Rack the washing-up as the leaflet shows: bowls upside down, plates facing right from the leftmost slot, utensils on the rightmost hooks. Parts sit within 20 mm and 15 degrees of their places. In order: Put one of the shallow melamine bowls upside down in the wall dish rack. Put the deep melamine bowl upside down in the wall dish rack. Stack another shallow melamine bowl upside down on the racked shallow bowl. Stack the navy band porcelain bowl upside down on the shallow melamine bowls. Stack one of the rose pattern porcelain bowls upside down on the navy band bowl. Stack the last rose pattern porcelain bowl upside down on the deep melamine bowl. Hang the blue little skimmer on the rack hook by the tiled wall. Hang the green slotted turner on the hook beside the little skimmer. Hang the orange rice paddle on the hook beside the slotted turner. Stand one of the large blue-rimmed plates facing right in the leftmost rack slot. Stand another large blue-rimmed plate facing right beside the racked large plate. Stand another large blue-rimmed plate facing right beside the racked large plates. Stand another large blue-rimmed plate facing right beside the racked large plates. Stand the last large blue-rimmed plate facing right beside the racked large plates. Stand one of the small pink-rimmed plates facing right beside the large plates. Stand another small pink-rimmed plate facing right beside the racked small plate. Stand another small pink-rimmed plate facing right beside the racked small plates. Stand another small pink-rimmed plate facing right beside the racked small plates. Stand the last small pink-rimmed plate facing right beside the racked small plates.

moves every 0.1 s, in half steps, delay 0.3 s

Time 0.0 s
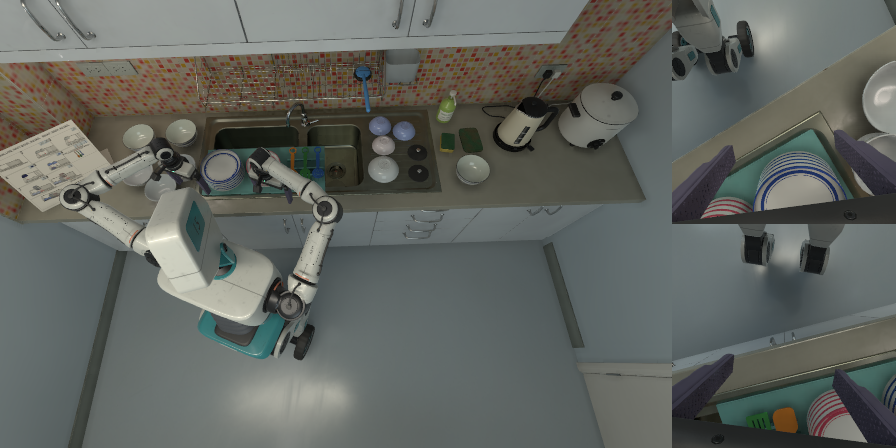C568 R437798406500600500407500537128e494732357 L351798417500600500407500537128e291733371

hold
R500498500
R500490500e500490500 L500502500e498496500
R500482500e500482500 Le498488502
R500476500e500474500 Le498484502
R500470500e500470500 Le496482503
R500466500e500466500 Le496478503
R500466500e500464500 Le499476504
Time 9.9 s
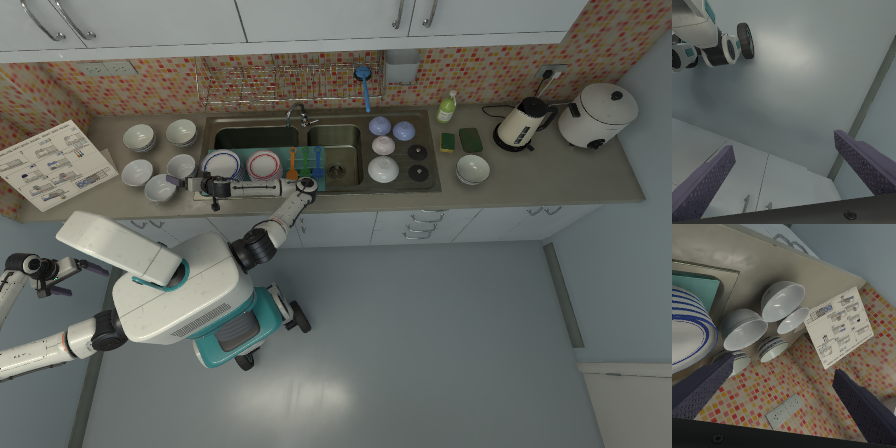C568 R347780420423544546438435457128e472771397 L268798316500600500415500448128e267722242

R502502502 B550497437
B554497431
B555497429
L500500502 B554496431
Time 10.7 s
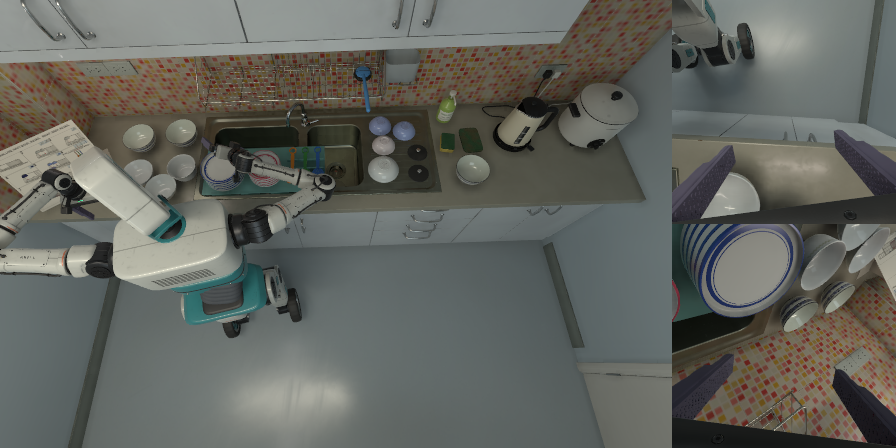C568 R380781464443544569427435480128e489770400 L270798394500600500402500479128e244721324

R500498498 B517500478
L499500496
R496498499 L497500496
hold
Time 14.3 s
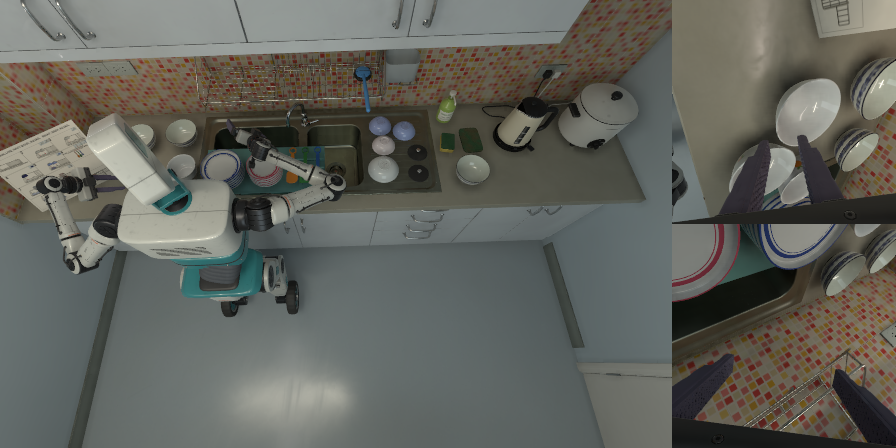C568 R400781481455544578424435493128e498771400 L261811431538579549474458587036e261792336

hold
hold
L505508503501502496500
L512518508502504489500
L521530515505508481500
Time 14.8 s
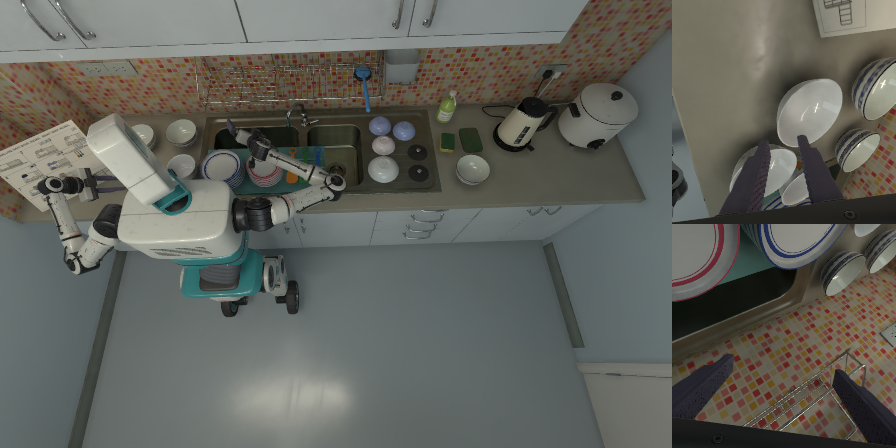C568 R400781481455544578424435493128e498771400 L262811431538579549474458587036e261792336

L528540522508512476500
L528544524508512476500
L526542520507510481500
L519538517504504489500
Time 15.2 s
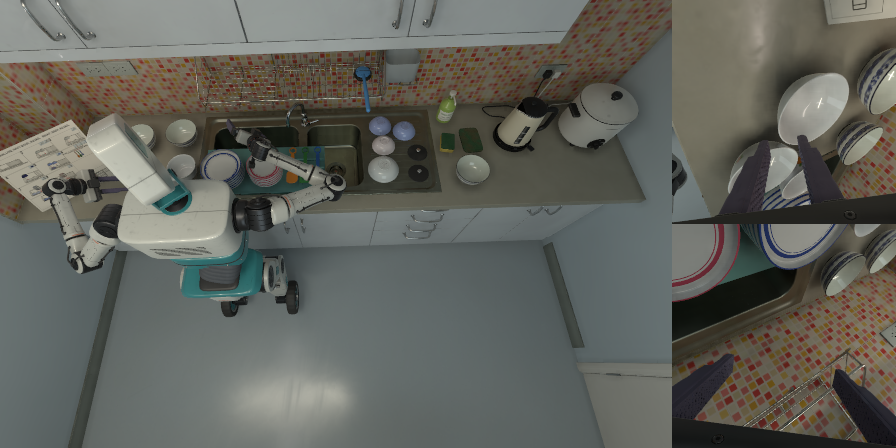C568 R400781481455544578424435493128e498771400 L265816434548573549474458587036e263794337

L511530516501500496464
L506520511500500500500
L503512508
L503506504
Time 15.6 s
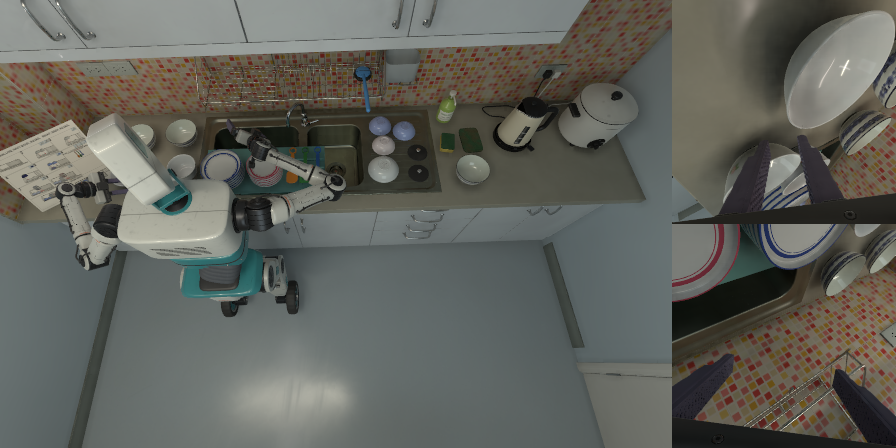C568 R400781481455544578424435493128e498771400 L270825438560564549474458587036e266798341

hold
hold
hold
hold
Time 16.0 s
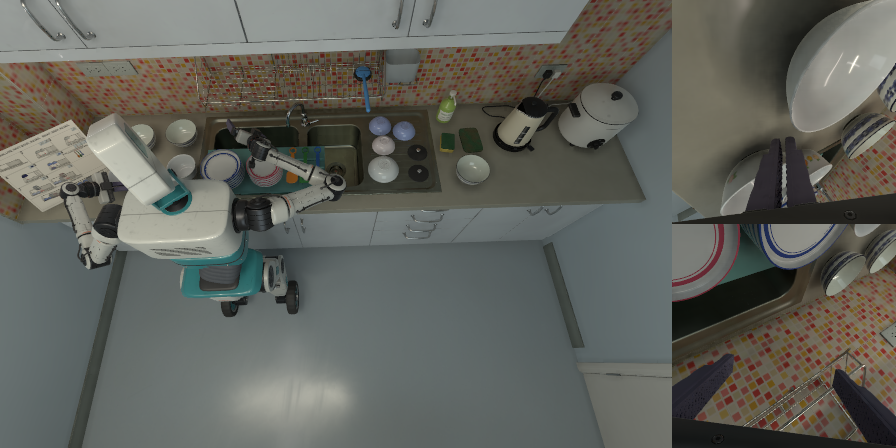C568 R400781481455544578424435493128e498771400 L271828440559564549474457587000e267799342

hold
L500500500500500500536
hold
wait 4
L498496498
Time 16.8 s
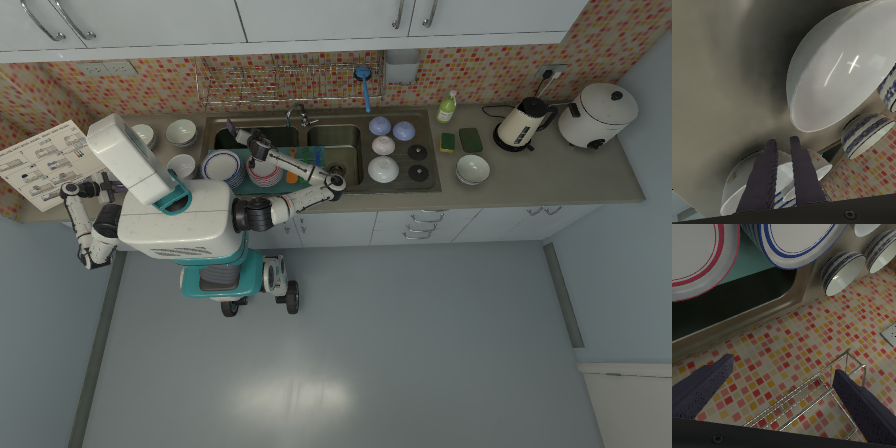C568 R400781481455544578424435493128e498771400 L271828440559564549474457587028e267799342

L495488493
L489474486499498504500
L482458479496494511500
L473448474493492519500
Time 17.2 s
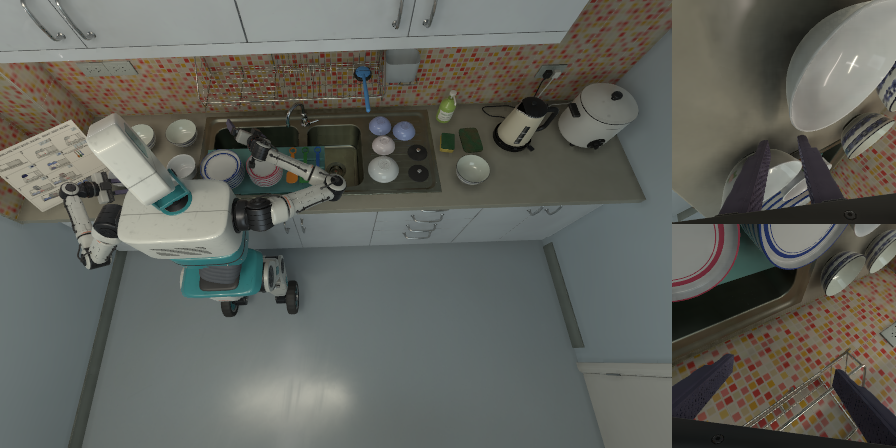C568 R400781481455544578424435493128e498771400 L271827439559564549474457587036e266799342

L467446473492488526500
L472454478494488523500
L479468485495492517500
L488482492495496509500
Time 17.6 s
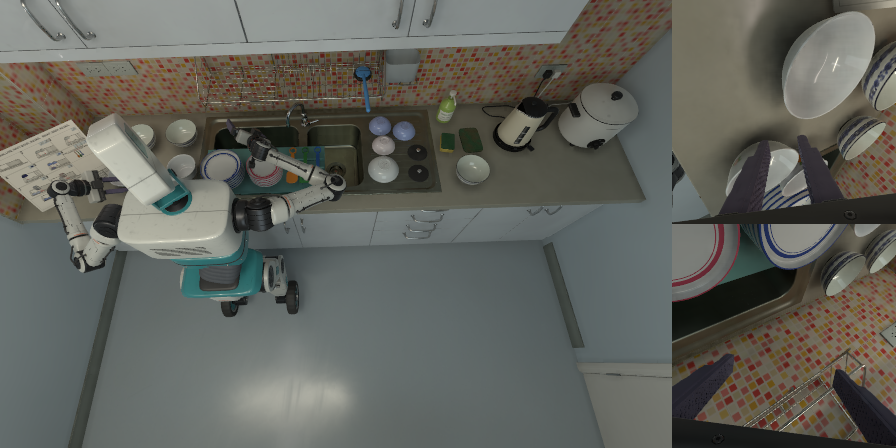C568 R400781481455544578424435493128e498771400 L266817434549572549475458587036e264795338

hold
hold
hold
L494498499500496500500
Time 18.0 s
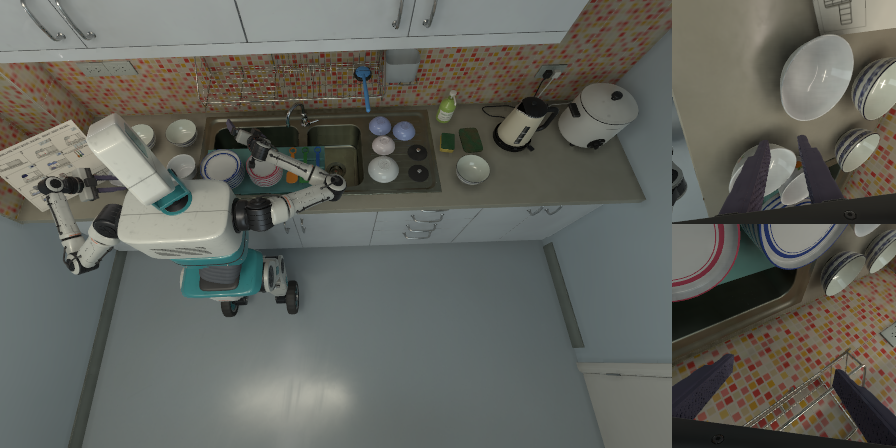C568 R400781481455544578424435493128e498771400 L262811431538579549474458587036e261791335

L484496501500488500500
L474494500500480500500
L465492500500476500500
L465496498500474500500
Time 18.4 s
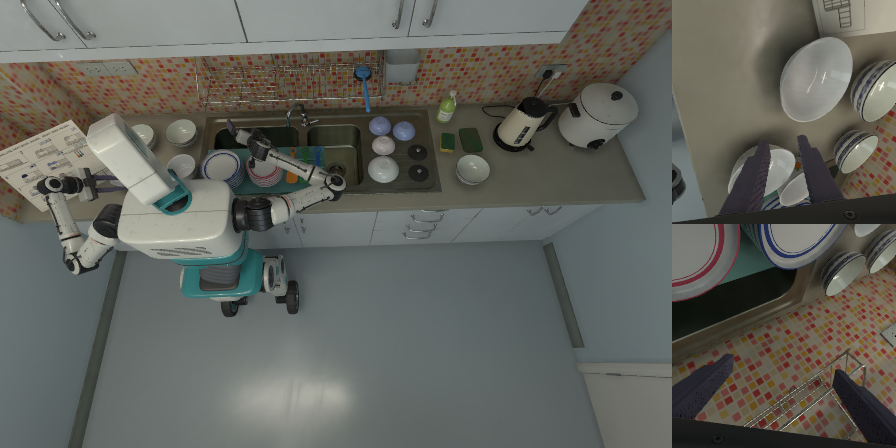C568 R400781481455544578424435493128e498771400 L261811431536579550472458586036e261791335

L469502499500476502500
L482508499500486502500
L492510499500494500500
L496506501
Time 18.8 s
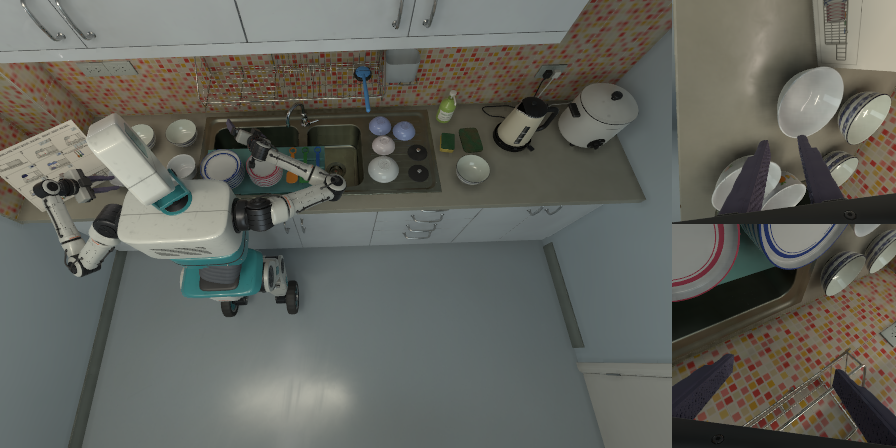C568 R400781481455544578424435493128e498771400 L254810431527579556457458580036e262792334

hold
L500500500
hold
hold
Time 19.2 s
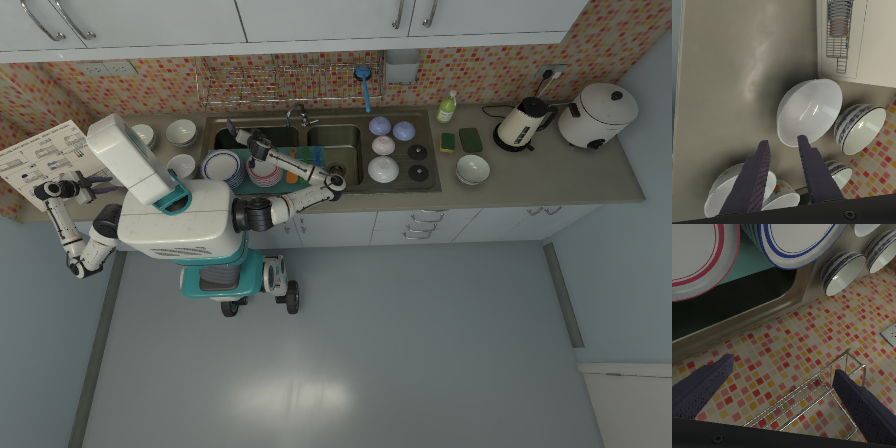C568 R400781481455544578424435493128e498771400 L252811431524579557453458578036e264793333

hold
hold
L500500498
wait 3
L505508505503502495500
L510518512507504491500
L516532520509508484500
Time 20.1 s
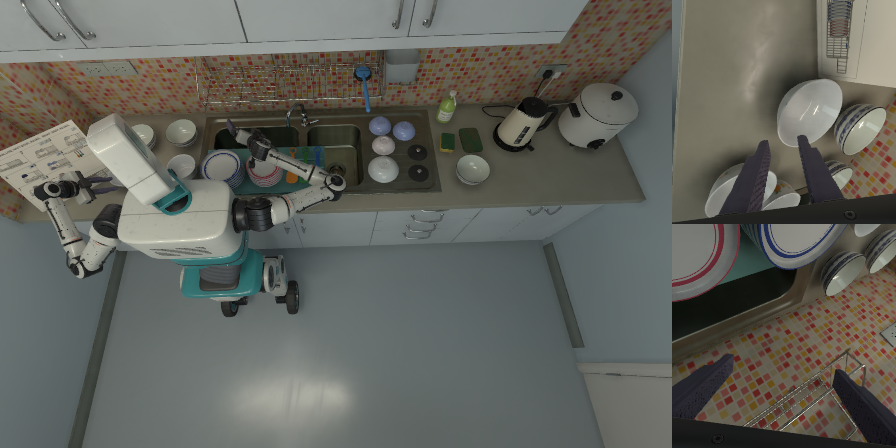C568 R400781481455544578424435493128e498771400 L252811431524579557453458578036e264793332

L523542527513512480500
L523546528513512480500
L519542527511508484500
L512536522507504491500
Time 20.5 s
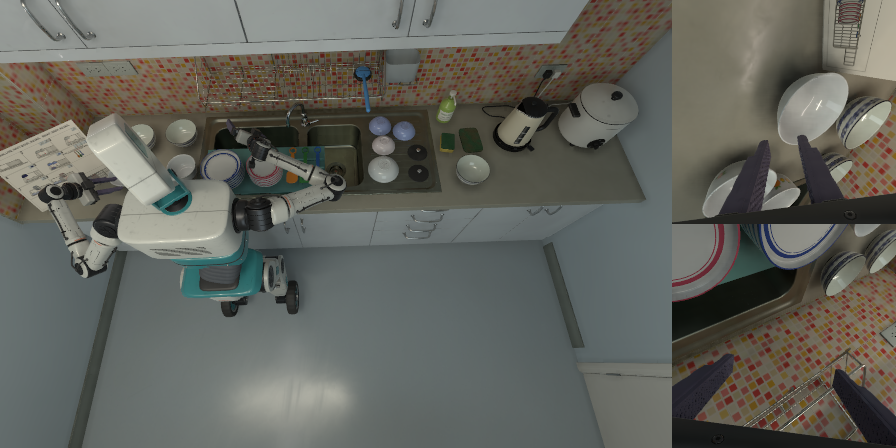C568 R400781481455544578424435493128e498771400 L254817434534573560453458578036e266796334

L505528519503502495464
L502520514
L503514508
L501506504
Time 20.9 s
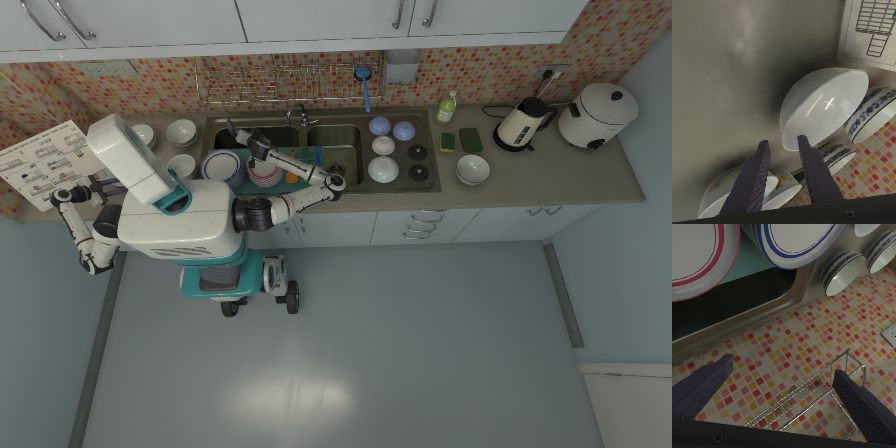C568 R400781481455544578424435493128e498771400 L258825440545564562453458577036e269800338

hold
hold
hold
hold
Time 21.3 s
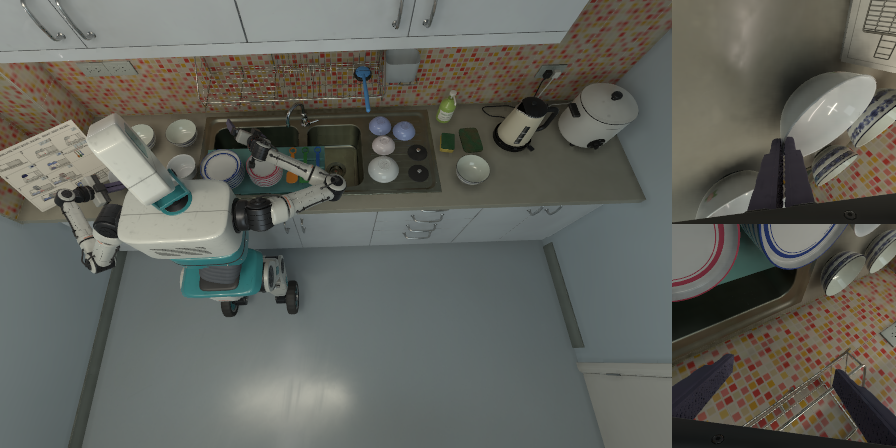C568 R400781481455544578424435493128e498771400 L258828442545564562453458577004e270801339

R486498500499500504500 L500492500
R470496503498498513460 L502480500
R446492505497498521460 L509462505497498496500
R424486507497498529460 L518442509497494492500
R404484510494498538500 L529424513496490489500
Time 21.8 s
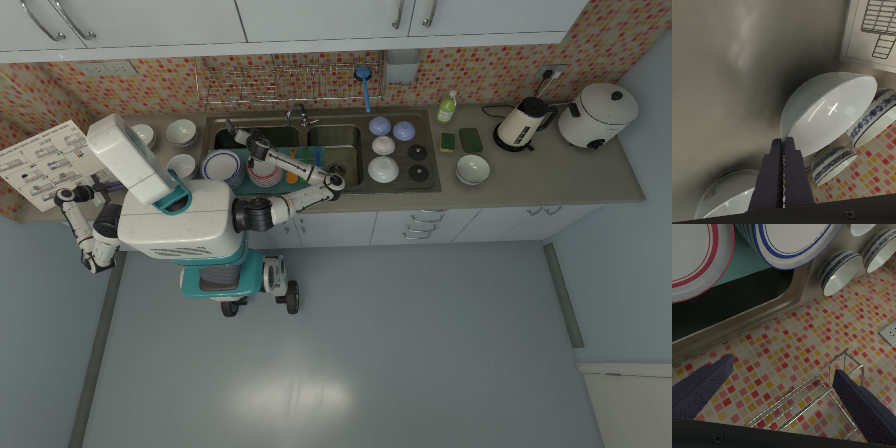C568 R398780481453543577426433493128e497771401 L259827442545564562453458577003e270801339

R394480510495496543466e425556527 L542416517493488483500
R390478511495496543500e419558522 L546416522488486478500
R390478511495496543500e409562514 L549424526487482474500
R390480511495496543500e403562504 L548436530485478470500
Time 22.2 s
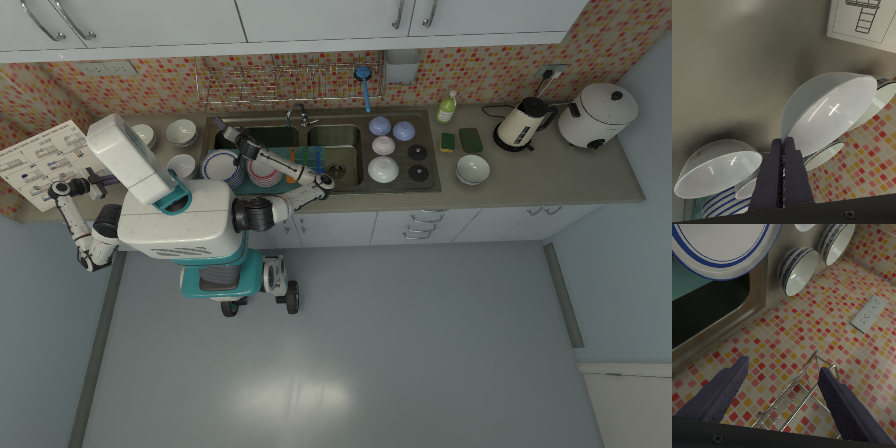C568 R380777483443533575445417495079e486781406 L264813444545563563445464576003e267799340

R394480508495496543500e400558495 L547444535484474466500
R404480508495496541500e403550488 L545450537484472464500
R418482508496498535500e412540485 L545452535481472463500
R442486506498498525500 L545452537481472463500
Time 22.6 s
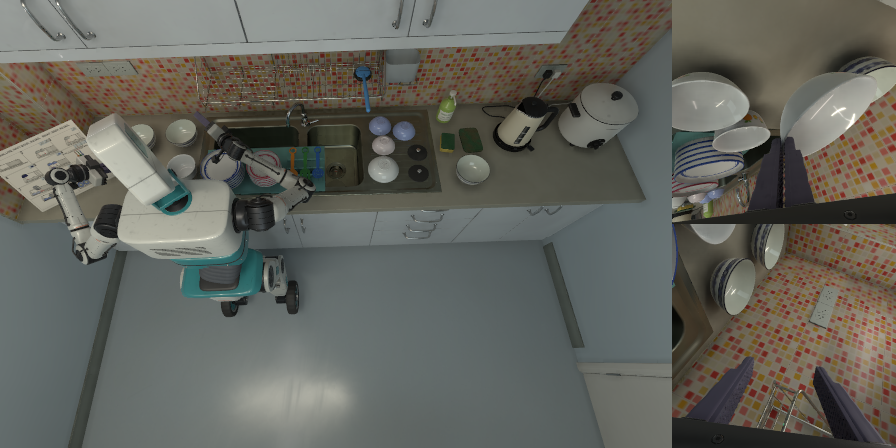C568 R355773486432515572475403497077e466793410 L274797450549561562429486569003e263796347

R464492502498498514500 L545454537481472463500
R486498500499500508500 L545454537483472462500
R496500501 L543452537483472462500
L543452537481472463500
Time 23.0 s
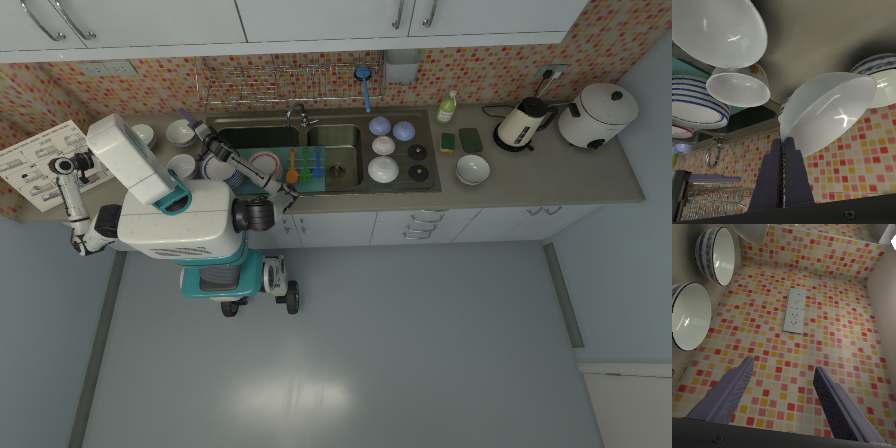C568 R339769487429501570498400500077e447802408 L285786458551557565416517552003e260794355

L545454537481472463500
L543454537481472463500
L543454537481472463500
L543452537481472463500
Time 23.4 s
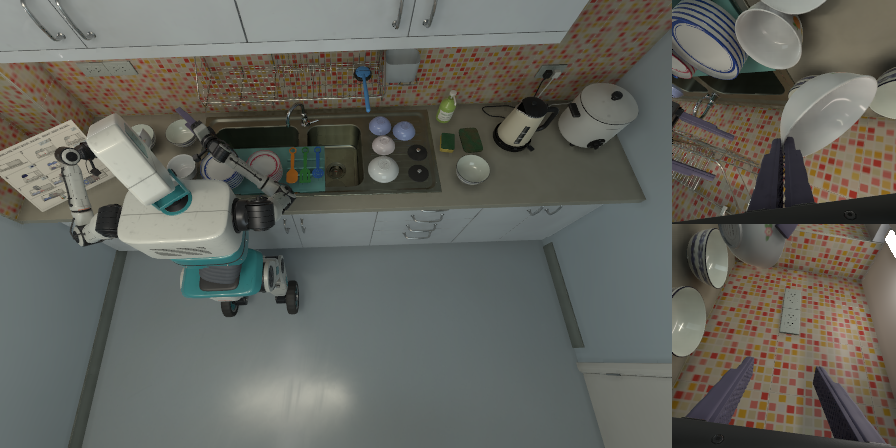C568 R338769487429500570500400500077e444803407 L294776467552552568417548528003e258791363

L543454537481472463500
L543454537481472463500
L541454538481472463500
L538458534484474464500
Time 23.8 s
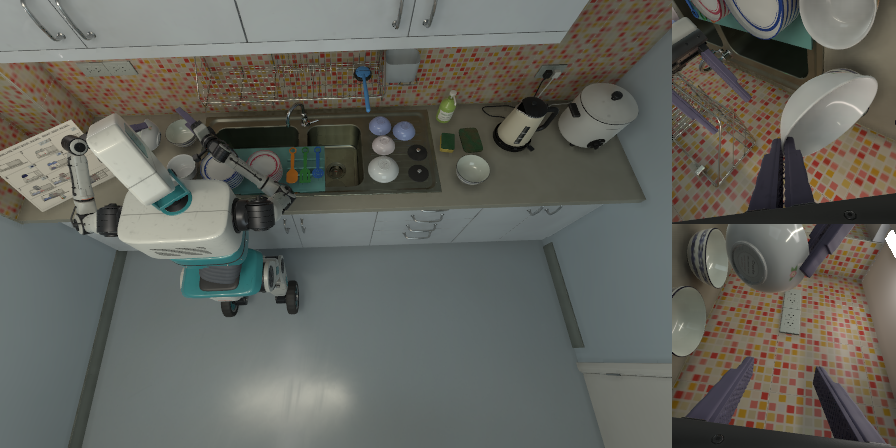C568 R338769487429500570500400500077e444803407 L304766475551548571430572502003e258788374

L533464529487478470500
L524474520490484479500
L514484512494490487500
L507492505497496492500
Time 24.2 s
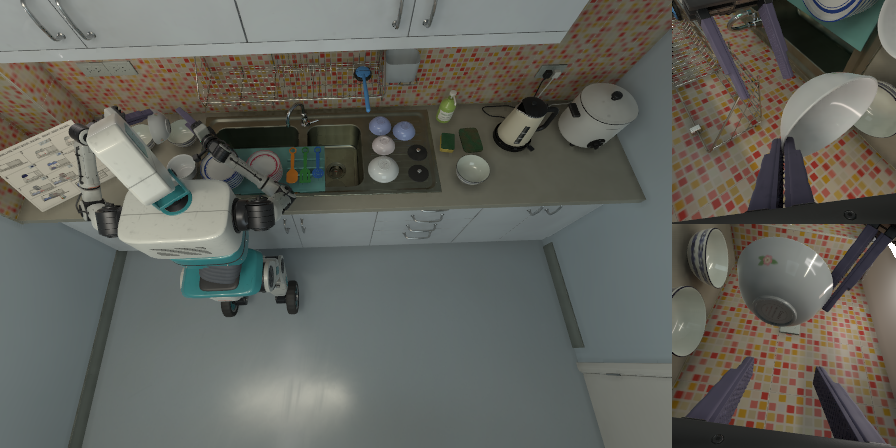C568 R338769487429500570500400500077e444803407 L313756483549544575454586479003e261785387

hold
hold
R489502496500498502500 L500500500
R474502492499498504500
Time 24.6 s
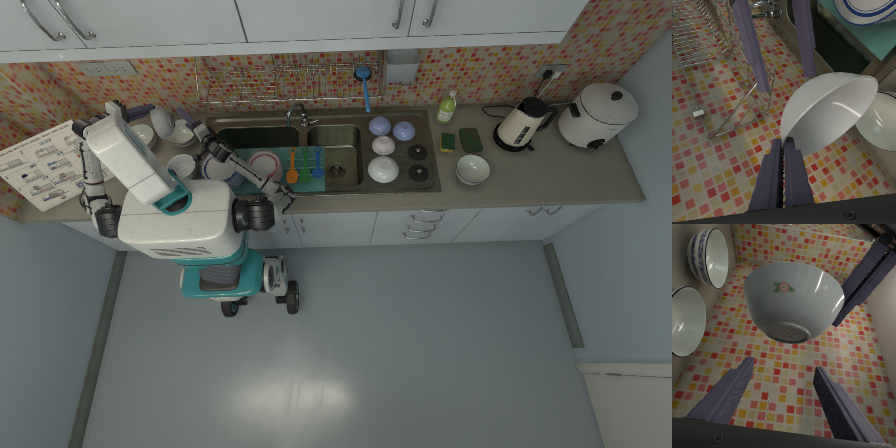C568 R338769487429500570500400500077e444803407 L316753486548544576463589472003e264783392

R463504488497498505500
R459504487499498506460
R468504491501498504460
R483502495500500500460
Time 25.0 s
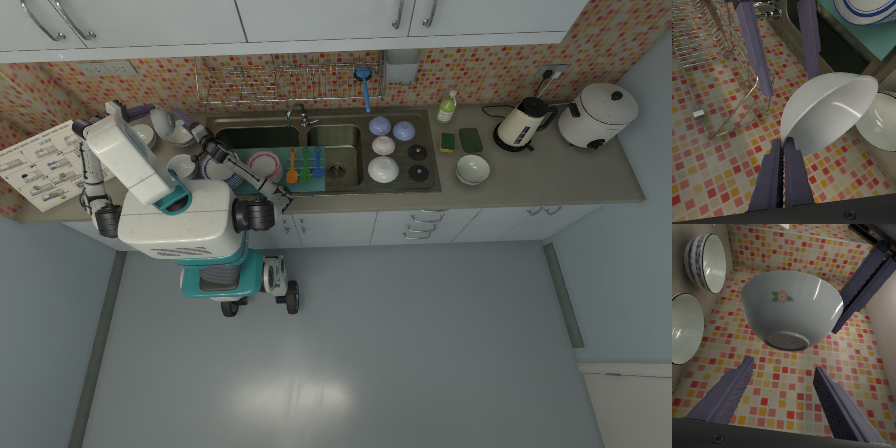C568 R334769486428499570503400501077e442804406 L316753486548544576463589472003e264783392

R493500497
R498500498500500500460
R498496500500498502490
R496494501500498502462
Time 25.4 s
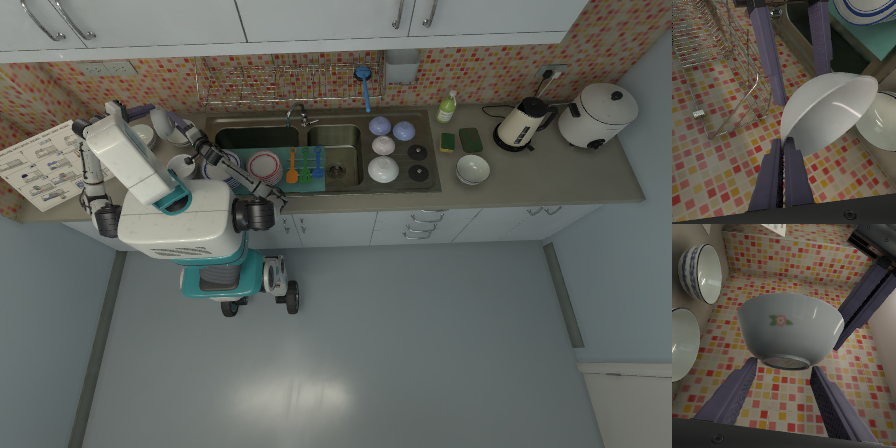C568 R328770484428498569504400501061e435805404 L316753486548544576463589473003e264783392

hold
R496494501
hold
hold
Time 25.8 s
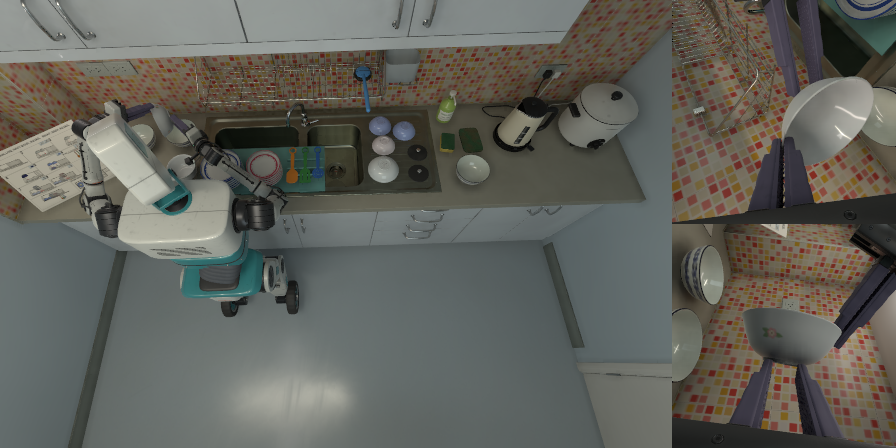C568 R329770484427498569504400502031e436805404 L315753486546543578462589473003e264783392

hold
hold
hold
hold
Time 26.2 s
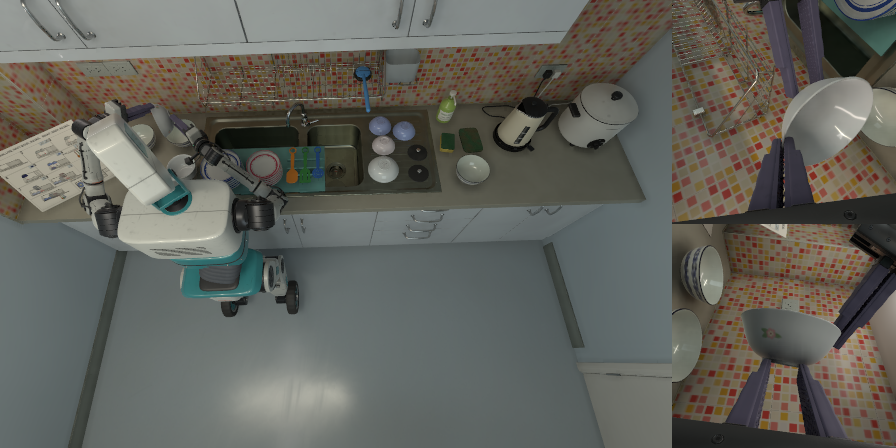C568 R329770484427498569504400502023e436805404 L315753486546543578462589473003e264783392

hold
R503498506500500500540
R512498510500500500540
R529498513502502498540
R541496515501504496540e539488514
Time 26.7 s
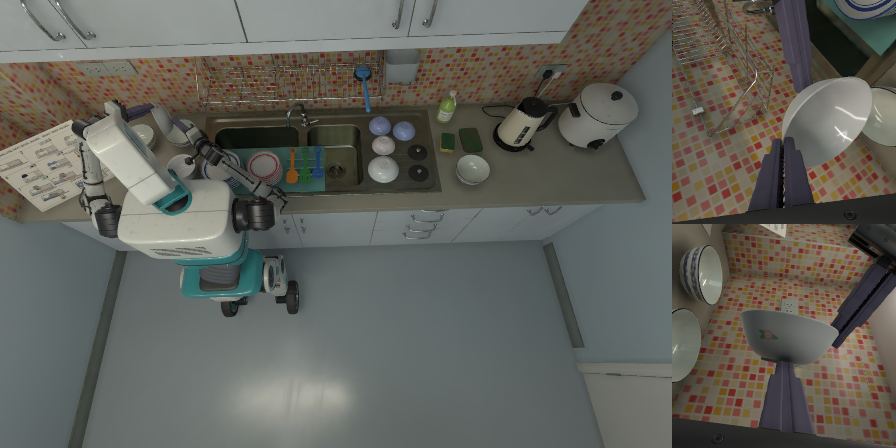C568 R329770484427498569505400501000e436805404 L315753486546543578462589473003e264783392

R538494510501502494540e539486514 L502498498497508496500
R529496505501502494540e528492507 L502498498497514492500
R514498502501502496527 L501498496496524489500
L501498492496530487500
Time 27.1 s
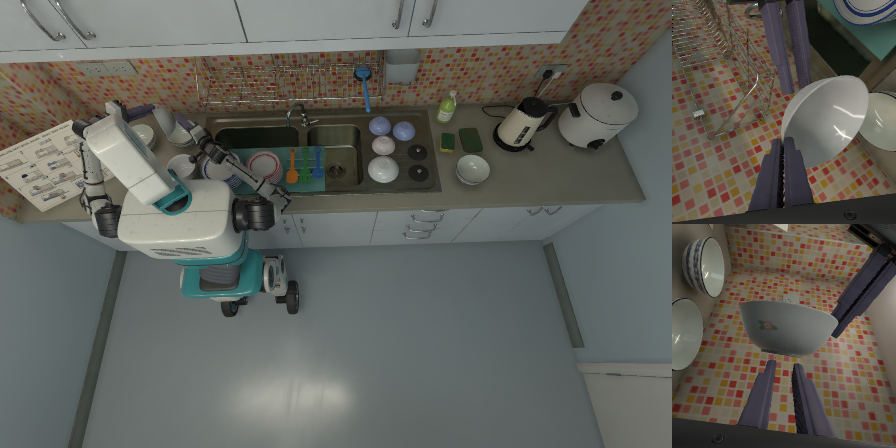C568 R334770486428499570503400501032e441804406 L316753486548544576463589472003e264783392

R500498500 L501496494496526489500
L501496496497518492500
L502498498497508496500
R500500500 L500500500500502498500
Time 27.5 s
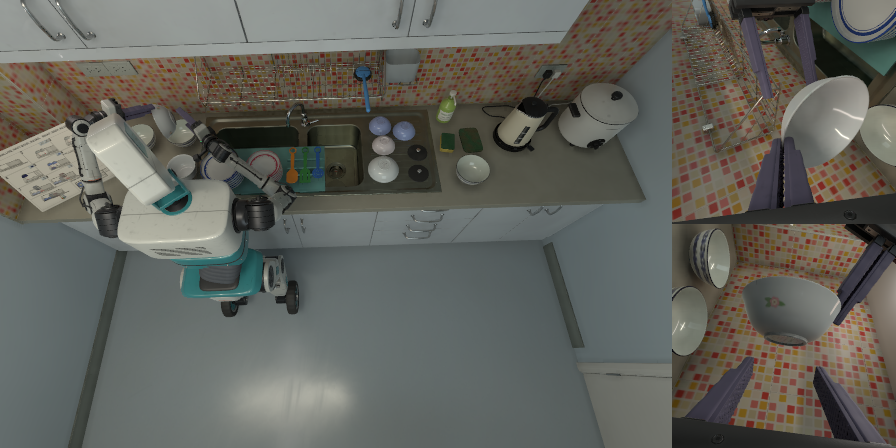C568 R338769487429500570499400500078e445803407 L316753484563542565466591476003e264783393

hold
L500500500
R498500500
R487500498500498500500
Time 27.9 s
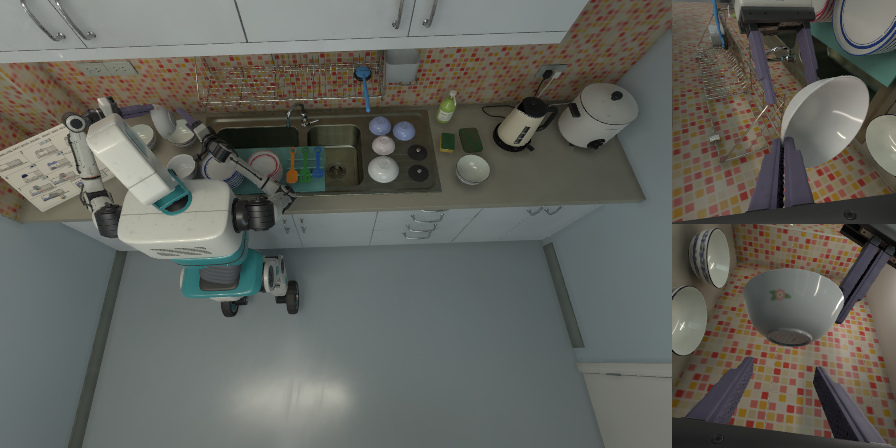C568 R338769487429500570500400500078e445803407 L316753484570540559467592477003e265782395

R475500496500496500500
R467500496500496498500
R463500496502496498500
R471500495
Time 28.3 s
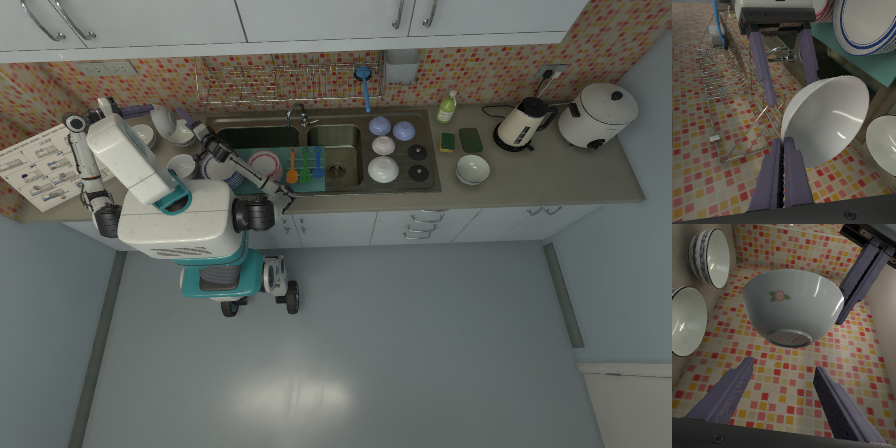C568 R337769487428500570500400500078e444803407 L317753484570540559467592477003e265782395

R483500497
R493500497
hold
hold
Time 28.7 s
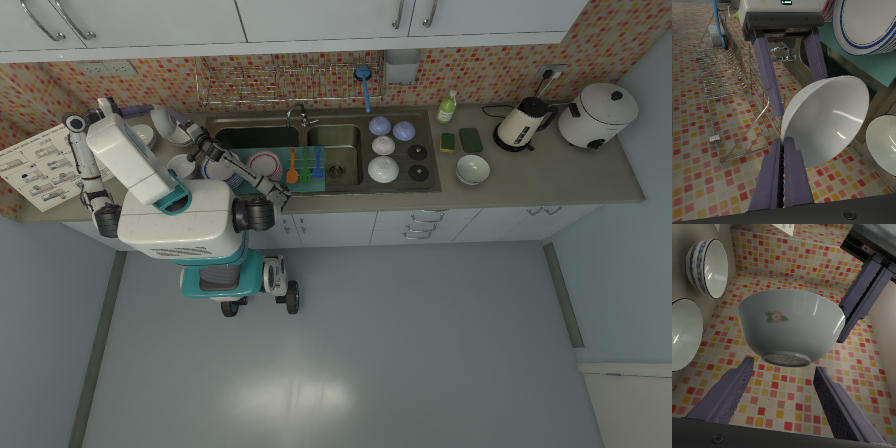C568 R330769486427500568499400499078e439802408 L316753484570540559467592477003e265782395

hold
R498500500
R496500501500500500460
R498500500500500500460
R500500500500500500460
R500500500500498500460
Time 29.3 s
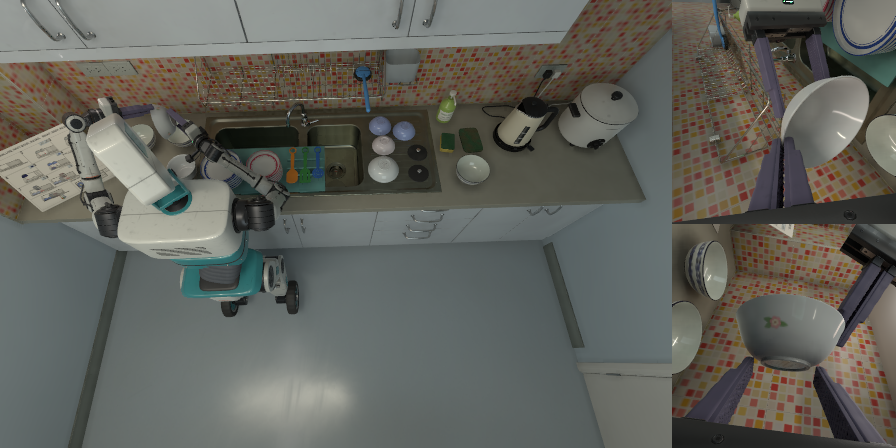C568 R329769486427501568499400499078e438802408 L316753484570540559467592477003e265782395

R498500498500498500490
R498498498500500500490
R498498498500500500490
hold
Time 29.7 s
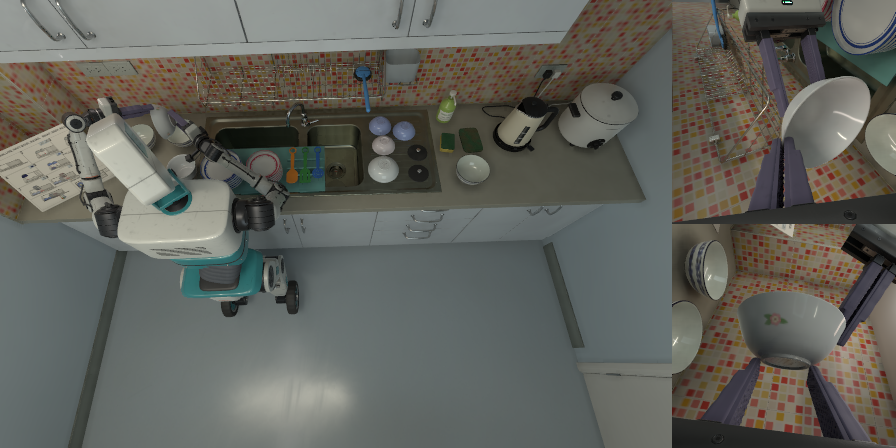C568 R329769486426501568499400500061e438802409 L316753484570540559467591477003e265782395

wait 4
L504500499500500498533
hold
hold
hold
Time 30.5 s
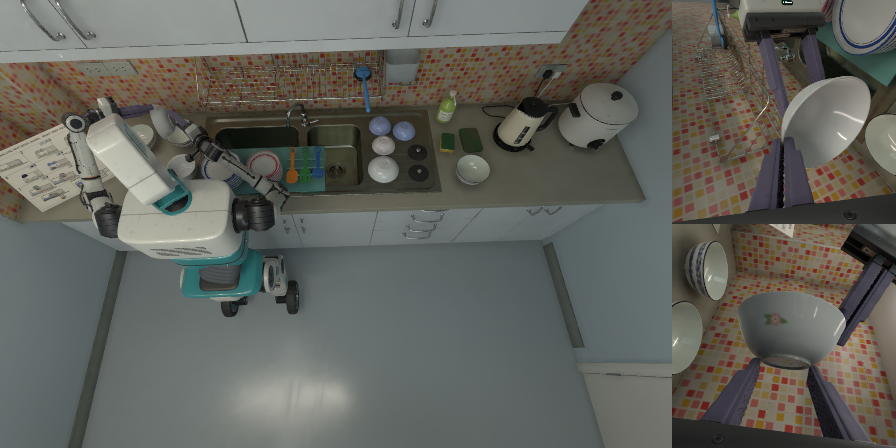C568 R329769486427501568499400500061e438802408 L316753484570540559467591477003e265782395

hold
hold
L494498499
L487496496
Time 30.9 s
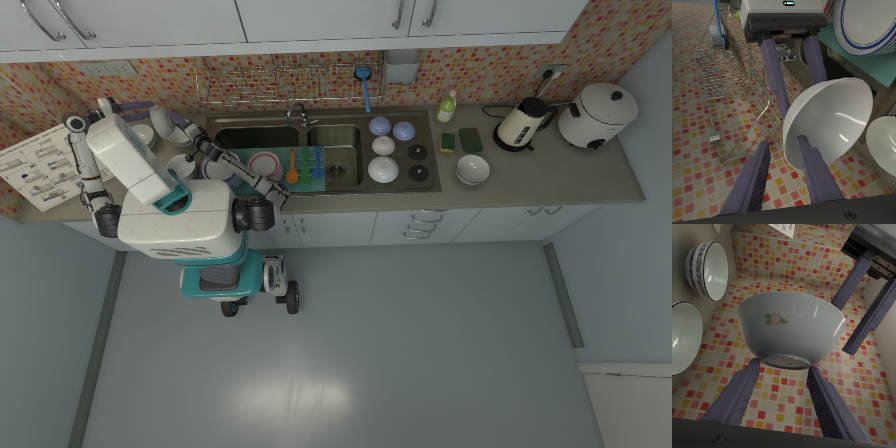C568 R329769486426501568498400500061e438802409 L317753484570540559467592477036e265782395

R506500501 L474490492
R515500504 L458486489
R525496504501500494500 L447488485503502504500
R535490504504502485500e539474526 L446496479505506507500
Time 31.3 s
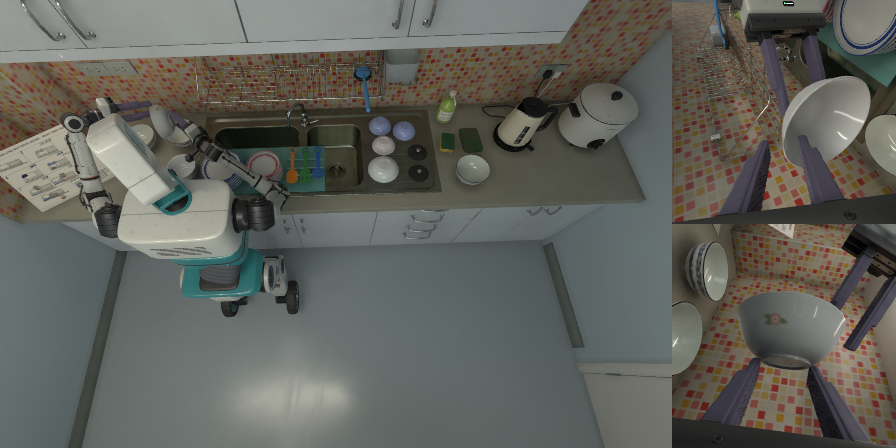C568 R329769486426501568498400500061e438802409 L315752483570540559467592477036e265782394

R537484502504504475500 L457510473508514511500
R536480498506504464500 L477522470513520518500
R536476496507504456500 L494532466519524525500
R535474494506506452500 L506536464522530531500
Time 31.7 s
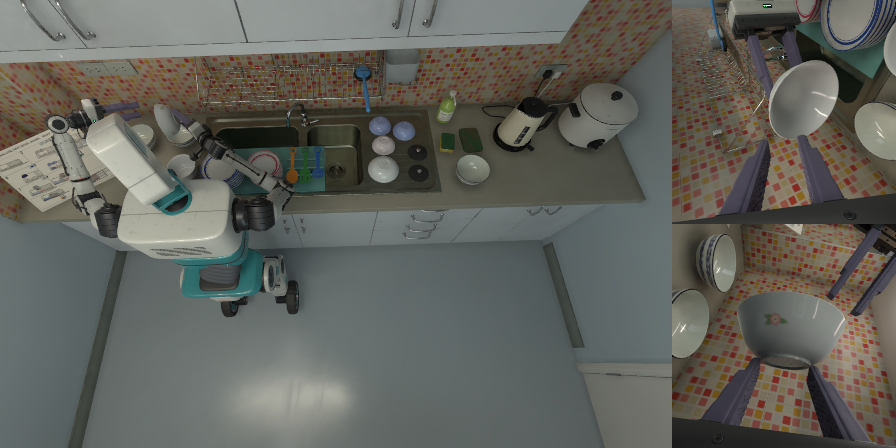C568 R335768487428506569490400498061e444799411 L303750479571540558463591481036e261780391

R535472494506506450500e507420554 L512538463522532531500
R535472494508506452500e502418548 L512540465522532531500e503510491
R538472496508506452500e497420541 L512540465522532533500
R538472496508506452500e490420536 L512540465522532533500
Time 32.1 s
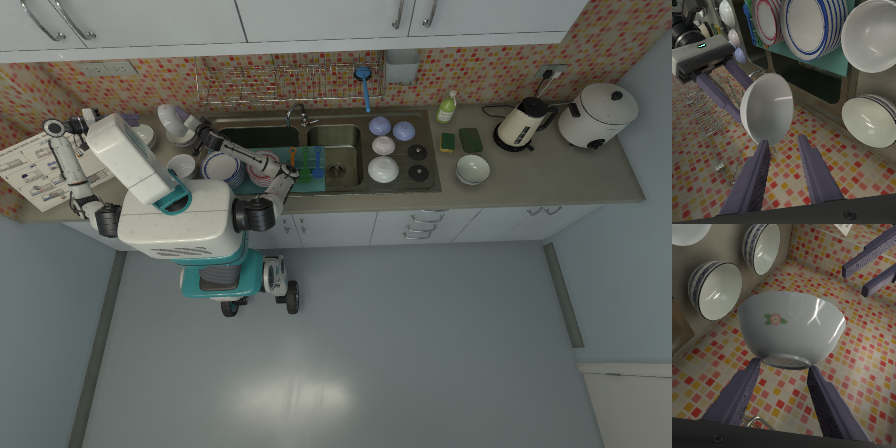C568 R343762485436526572457410495061e449786422 L302757472573547549444583504036e259781388

R537468494506506452500 L510542464522532531500
R537468494506506452500 L510540464522532531500e485498470
R540468497508506450500 L510538466523530530500e478488465
R543470501508506450500 L510540466523532530500e485494472
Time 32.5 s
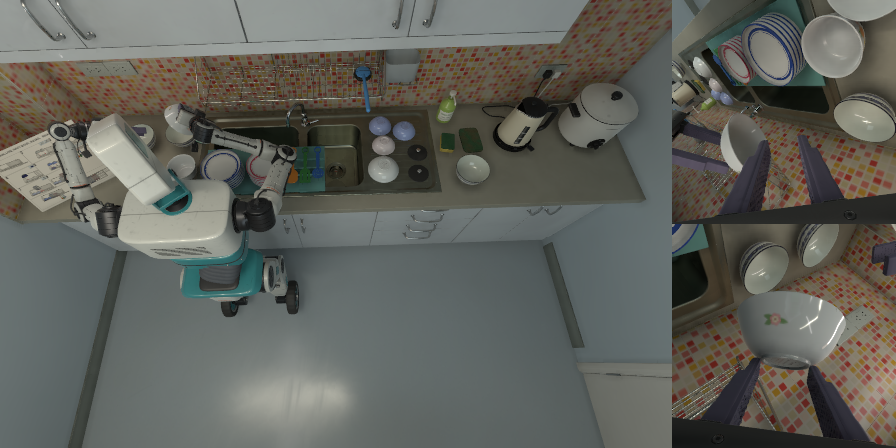C568 R352756484452543577427433492061e449768432 L305766464572557541431564533036e259783385

R546474510506506452500 L510540466522532531500
R553478523506506452500 L510540466522532531500
R555482539507506456500 L508538466522532531500
R554486556506504462500 L509538468522532531500
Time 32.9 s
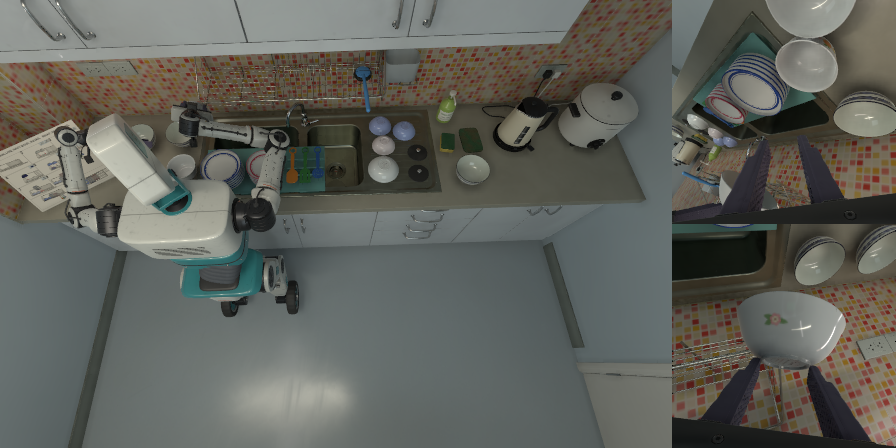C568 R361749484474553581406466493061e445750436 L308775456566566535429539559036e256782379

R547490573505502473500 L509540468523530530500e484488464
R537494587504502485500 L509540468523530530500e481484459
R525498597503500493500 L507538468522532531500
R514502603502500498500 L507538470522532531500
